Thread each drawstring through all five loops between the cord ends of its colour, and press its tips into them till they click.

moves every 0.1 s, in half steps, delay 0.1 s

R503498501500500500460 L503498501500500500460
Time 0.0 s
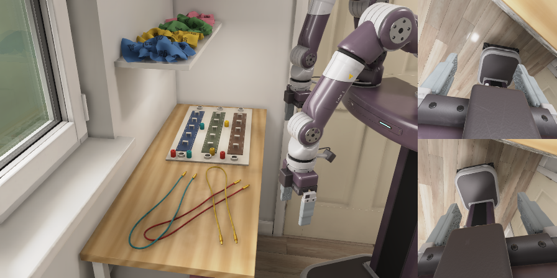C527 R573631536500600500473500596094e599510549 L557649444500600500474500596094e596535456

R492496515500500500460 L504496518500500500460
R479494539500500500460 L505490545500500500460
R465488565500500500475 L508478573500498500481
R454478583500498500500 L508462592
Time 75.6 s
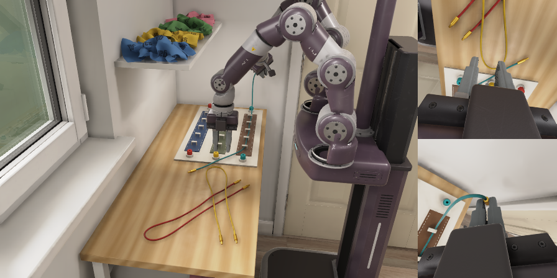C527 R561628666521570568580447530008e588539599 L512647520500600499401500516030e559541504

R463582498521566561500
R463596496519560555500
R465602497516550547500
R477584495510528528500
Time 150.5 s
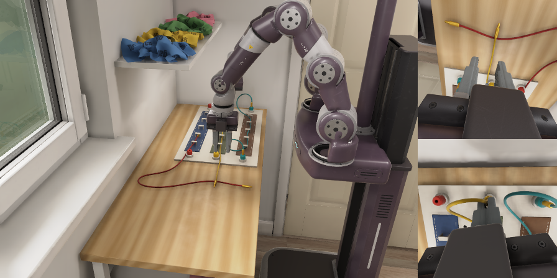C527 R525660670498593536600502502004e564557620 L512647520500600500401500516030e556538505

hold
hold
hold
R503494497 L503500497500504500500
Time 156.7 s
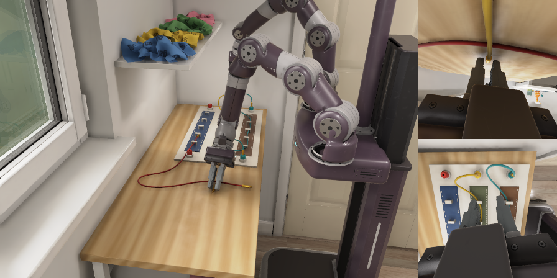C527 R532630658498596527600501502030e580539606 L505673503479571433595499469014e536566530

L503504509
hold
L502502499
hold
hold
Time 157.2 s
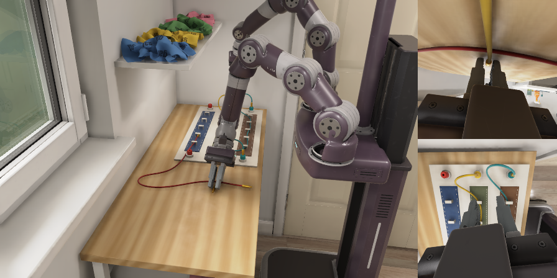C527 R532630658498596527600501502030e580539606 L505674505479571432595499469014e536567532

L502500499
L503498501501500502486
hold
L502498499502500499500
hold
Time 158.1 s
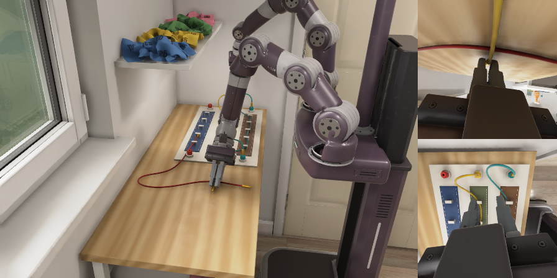C527 R532630658498596527600501502030e580539606 L505672506479571433595499469008e538565532

L507448590537498492500
L509456607551496489500
L507466614563496485500
L507470614570496483500
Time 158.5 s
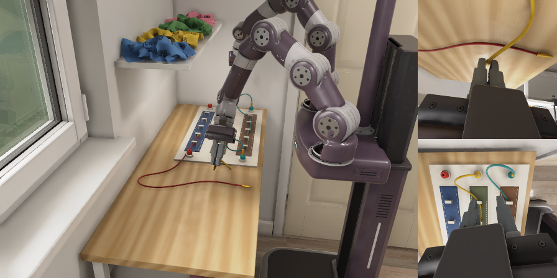C527 R532630658498596527600501502030e580539606 L507661524483586452596502471008e546553529

L506472606573494484500
R501498497 L505476591574494481500
L503478577576496481500
L500482555576496481500
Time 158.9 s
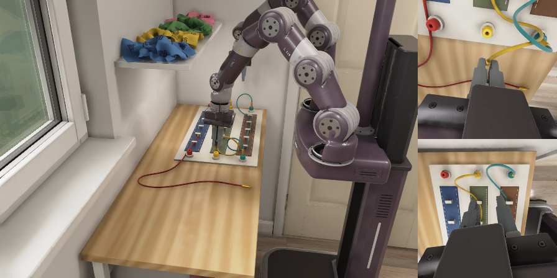C527 R532630658498596527600501502030e580539606 L508656547496600501597504477008e549546521

L499488534575494479500
L497504510575494479500
L494520489570494483500
L492532484545496491500
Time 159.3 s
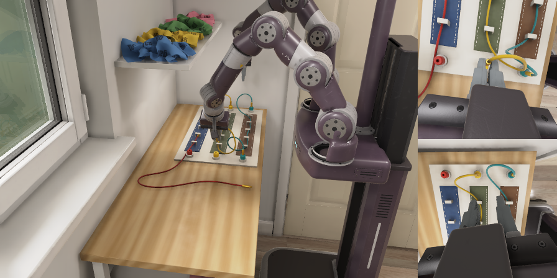C527 R532630658498596527600501502030e580539606 L508654555510584553598500482008e541549511

L496538487520498497500
L502526493
hold
L503500497
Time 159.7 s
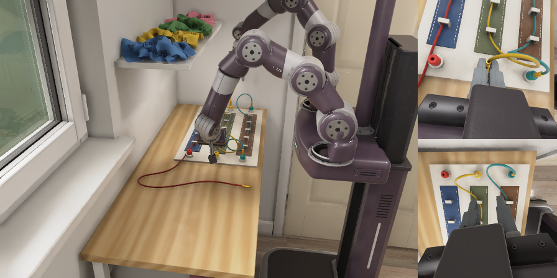C527 R532630658498596527600501502030e580539606 L507661553512570570599500484008e532559506

hold
hold
hold
L502506499500498500500
L503512497499498503500
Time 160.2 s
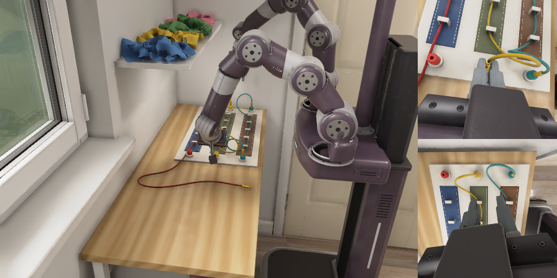C527 R532630658498596527600501502030e580539606 L507661553511571570599500484008e532559505

L501512497
L502508499
L502506499
L501508497
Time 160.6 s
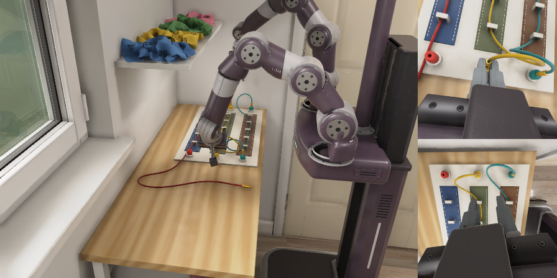C527 R532630658498596527600501502030e580539606 L507664553510571570599501485008e531560506

hold
hold
hold
L502500499
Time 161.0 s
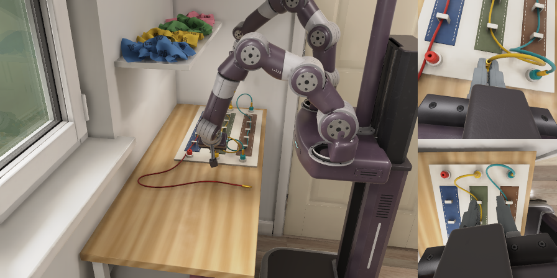C527 R532630658498596527600501502030e580539606 L507664553510570571599501485008e531561505

L502494499
L502490499
L504488499
L504492499
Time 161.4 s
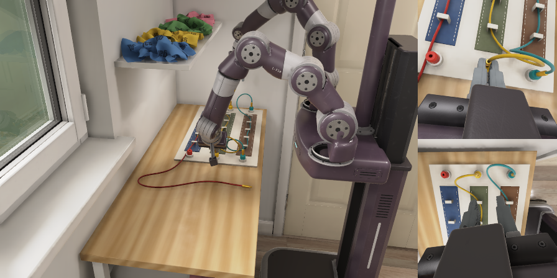C527 R532630658498596527600501502030e580539606 L507663553510571569599501485008e532560506

hold
hold
hold
hold
L501500497497500503500
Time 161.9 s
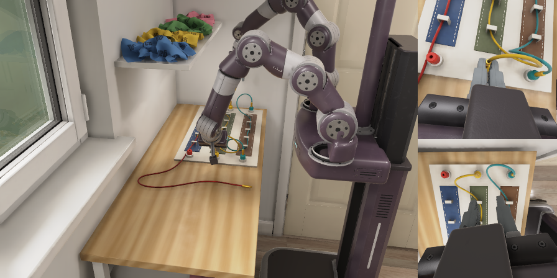C527 R532630658498596527600501502030e580539606 L507662553510571569599501485008e532559506

L501504496493500504500
L501506497494500502500
L502506499
L502506499
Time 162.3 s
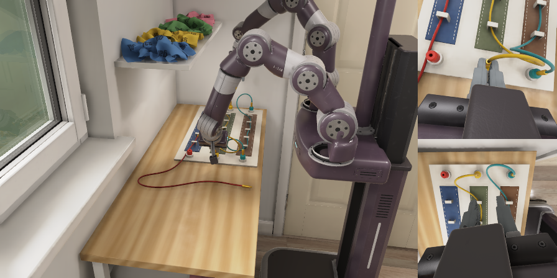C527 R532630658498596527600501502030e580539606 L507663552509574567599502485008e532559506

L501506497
hold
hold
L502500499498500501500
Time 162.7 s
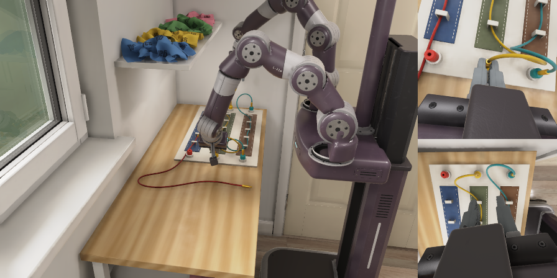C527 R532630658498596527600501502030e580539606 L507664552509574567599502485008e532560506

hold
hold
L502504499
L504510499
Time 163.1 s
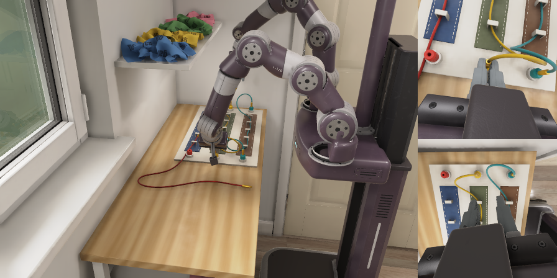C527 R532630658498596527600501502030e580539606 L507665552509574567599502485008e532560507

L504512499
L504514499
L504516501
L504514501
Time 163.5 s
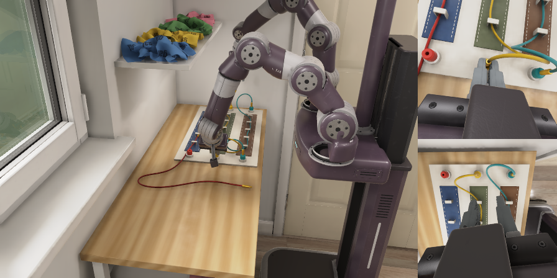C527 R532630658498596527600501502030e580539606 L507666552509574567599502485008e531561507

hold
hold
L502506499
L501500497
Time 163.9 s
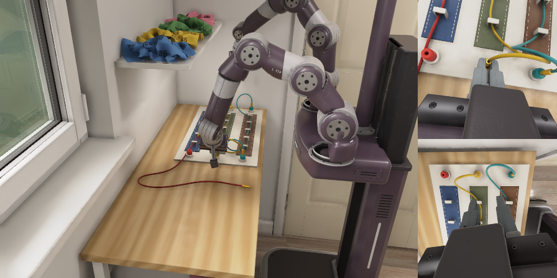C527 R532630658498596527600501502030e580539606 L507667552509573567599502485008e531561507

L501496497
L501492497
L502496499
L502502499500500500516
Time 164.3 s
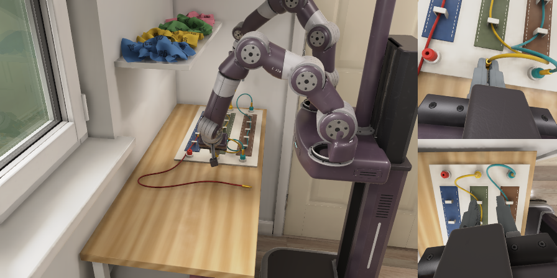C527 R532630658498596527600501502030e580539606 L507666552509574566599502485008e531560507

L502504499
hold
hold
L501498497
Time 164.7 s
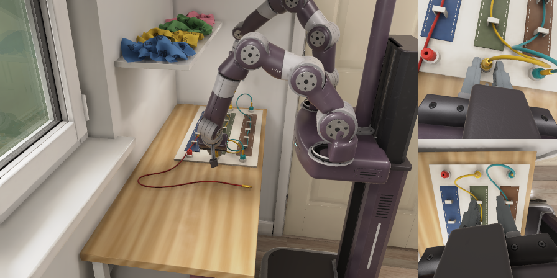C527 R532630658498596527600501502030e580539606 L507667552509574566599501485024e531561507

hold
hold
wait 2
R486502477502500512500 L501490491
R466506455505500521500 L500480481
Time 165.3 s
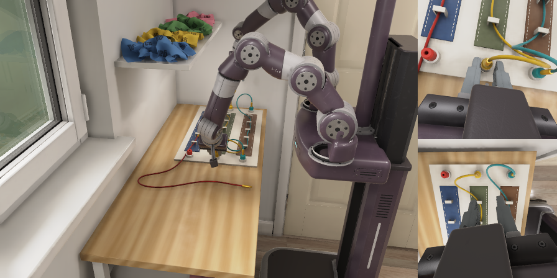C527 R532630657497596527600502502030e580539606 L507666552509574566599501485024e531561507

R453512436508500529500 L497466467
R443522424508500535500 L495456460498500501506
R440530421505500534500 L500460464484500501500
R440538421502500531500 L506470468468500505500
